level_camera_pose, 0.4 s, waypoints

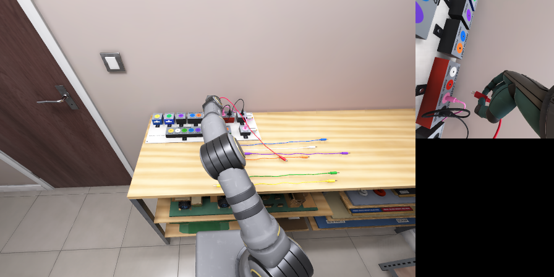R 53 503 713, 57 61 55, -63 -11 77, 2, tips 15 27 90, 16 46 91, 6 38 53. Base. Camera 645, 0 73 68, 100 0 0
R513626428557561555437489577002t500500500i500500500m500500500 B500500500

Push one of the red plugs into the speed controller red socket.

R514639437563547562432493573000t501507498i501493496
